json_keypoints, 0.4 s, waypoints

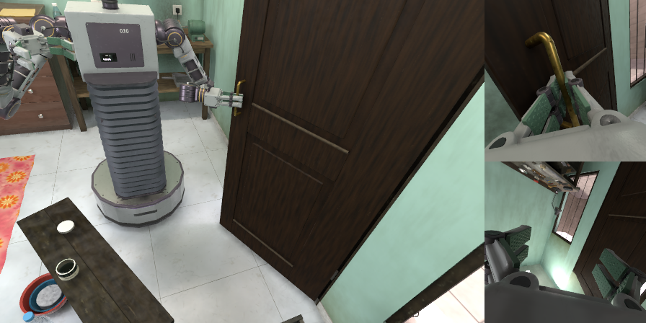R 538 -166 1240, 77 63 -7, -64 77 -4, 112. L 455 462 1010, 46 89 2, 89 -46 1, 11. Camera 1437 14 1562, -68 36 -64, 37 92 12
{"right": {"points": [445.6, -242.4, 1248.9, 580.0, -217.1, 1242.9, 496.0, -115.6, 1237.3]}, "left": {"points": [400.5, 355.7, 1007.2, 468.9, 455.5, 1009.7, 441.4, 469.5, 1009.6]}}

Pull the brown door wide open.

{"right": {"points": [445.8, -243.9, 1248.5, 580.2, -218.5, 1242.7, 496.1, -117.1, 1237.2]}, "left": {"points": [456.5, 272.8, 1009.0, 526.5, 370.7, 1009.2, 509.3, 381.0, 1009.5]}}
